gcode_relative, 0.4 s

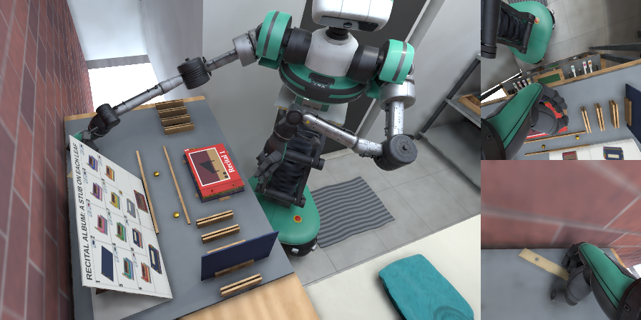R 525 -718 7, 20 3 -98, 13 -99 -1, 18, tips 17 24 106, 17 70 107, 6 44 74, -10 40 66, -21 39 60. L 444 -98 135, 77 -42 -47, 44 -18 88, 12, tips 15 -34 124, 23 -60 125, 6 -60 125, -10 -41 66, -21 -39 60. Base. Camera 1059 -37 868, -66 -14 -74, -32 94 11

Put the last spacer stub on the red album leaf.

T1 G91 G1 X0.0 Y0.0 Z0.0 A0.0 B0.0 C0.0 S10.3
T1 M100 (thumb) 0.3 5.5 -0.2
T1 M100 (index) 1.0 -7.0 0.4
T2 G91 G1 X0.0 Y0.0 Z0.0 A0.0 B0.0 C0.0 S12.0
